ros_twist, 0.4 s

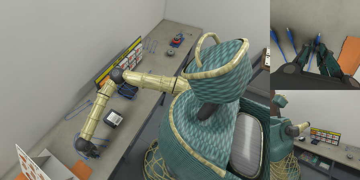R 555 324 828, -6 0 -100, 13 99 -1, 23. Base. Camera 147 337 1912, 33 -49 -81, -86 -51 -4

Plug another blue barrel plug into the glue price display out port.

twist: {linear: {x: 0.001, y: 0.000, z: -0.022}, angular: {x: 0.00, y: 0.00, z: 0.01}}
gripper: {position: 0.023}
cmd_vel: {linear: {x: 0.000, y: 0.000}, angular: {z: 0.000}}
